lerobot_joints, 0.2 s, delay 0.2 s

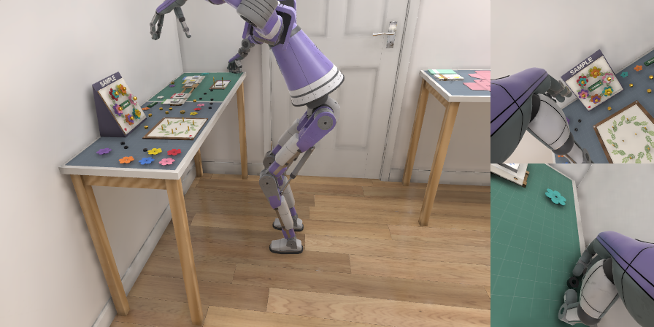R joints 116 94 -125 75 101 -17 1, 384 -650 796, 0 0 -100, 92 -39 0, 13, tips 17 26 106, 17 66 107, 6 43 74, -10 40 65. L joints 45 106 17 123 101 -78 37, 399 326 1180, 0 0 -100, -100 0 0, 96, tips 15 12 123, 21 -106 124, 4 -106 125, -13 -107 122. Torso joints 409. Base. Camera -75 1551 1346, 17 -86 -48, -99 -16 -5
{"right_j1.pos": 115.9, "right_j2.pos": 93.6, "right_j3.pos": -125.4, "right_j4.pos": 74.7, "right_j5.pos": 100.8, "right_j6.pos": -17.1, "right_j7.pos": 0.7, "right_grip.pos": 14, "right_thumb_x.pos": 17.1, "right_thumb_y.pos": 26.3, "right_thumb_z.pos": 105.6, "right_index_x.pos": 17.5, "right_index_y.pos": 65.5, "right_index_z.pos": 107.5, "right_middle_x.pos": 6.3, "right_middle_y.pos": 43.4, "right_middle_z.pos": 73.6, "right_ring_x.pos": -10.0, "right_ring_y.pos": 40.2, "right_ring_z.pos": 65.5, "left_j1.pos": 44.6, "left_j2.pos": 106.3, "left_j3.pos": 17.0, "left_j4.pos": 123.2, "left_j5.pos": 100.8, "left_j6.pos": -78.4, "left_j7.pos": 37.3, "left_grip.pos": 100, "left_thumb_x.pos": 15.0, "left_thumb_y.pos": 12.0, "left_thumb_z.pos": 123.1, "left_index_x.pos": 21.1, "left_index_y.pos": -105.7, "left_index_z.pos": 124.2, "left_middle_x.pos": 4.0, "left_middle_y.pos": -106.2, "left_middle_z.pos": 125.3, "left_ring_x.pos": -12.5, "left_ring_y.pos": -106.9, "left_ring_z.pos": 121.5, "t1.pos": 409.0, "forward.pos": 0.0, "left.pos": 0.0, "turn_left.pos": 0.0}

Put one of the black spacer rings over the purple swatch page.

{"right_j1.pos": 115.9, "right_j2.pos": 93.5, "right_j3.pos": -125.5, "right_j4.pos": 74.6, "right_j5.pos": 101.0, "right_j6.pos": -17.0, "right_j7.pos": 0.6, "right_grip.pos": 6, "right_thumb_x.pos": 17.0, "right_thumb_y.pos": 32.2, "right_thumb_z.pos": 106.4, "right_index_x.pos": 17.6, "right_index_y.pos": 62.0, "right_index_z.pos": 108.2, "right_middle_x.pos": 6.2, "right_middle_y.pos": 42.8, "right_middle_z.pos": 74.1, "right_ring_x.pos": -10.0, "right_ring_y.pos": 40.2, "right_ring_z.pos": 66.5, "left_j1.pos": 44.6, "left_j2.pos": 106.3, "left_j3.pos": 17.0, "left_j4.pos": 123.2, "left_j5.pos": 100.8, "left_j6.pos": -78.4, "left_j7.pos": 37.3, "left_grip.pos": 100, "left_thumb_x.pos": 15.0, "left_thumb_y.pos": 12.0, "left_thumb_z.pos": 123.1, "left_index_x.pos": 21.1, "left_index_y.pos": -105.7, "left_index_z.pos": 124.2, "left_middle_x.pos": 4.0, "left_middle_y.pos": -106.2, "left_middle_z.pos": 125.3, "left_ring_x.pos": -12.6, "left_ring_y.pos": -106.9, "left_ring_z.pos": 121.5, "t1.pos": 409.0, "forward.pos": 0.1, "left.pos": -0.2, "turn_left.pos": 0.0}
